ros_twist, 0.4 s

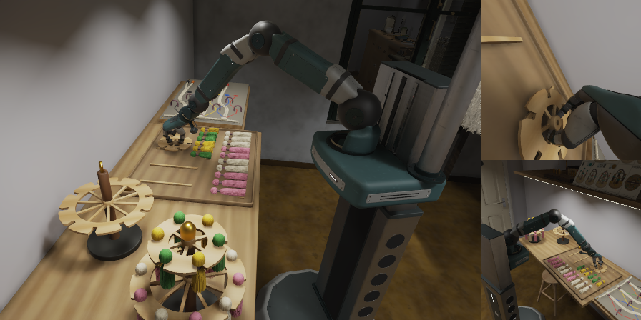R 560 -466 30, -11 -36 -93, 96 -28 0, 16, tips 15 25 124, 15 69 125, 6 44 74. Base. Camera 568 741 658, -20 -83 -51, -98 20 6

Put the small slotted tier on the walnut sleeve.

twist: {linear: {x: 0.000, y: 0.000, z: 0.000}, angular: {x: 0.00, y: 0.00, z: 0.00}}
gripper: {position: 0.000}
thumb: {thumb_x: 0.001, thumb_y: 0.034, thumb_z: -0.010}
index: {index_x: 0.005, index_y: -0.035, index_z: -0.009}
middle: {middle_x: 0.000, middle_y: 0.000, middle_z: -0.008}
cmd_vel: {linear: {x: 0.000, y: 0.000}, angular: {z: 0.000}}
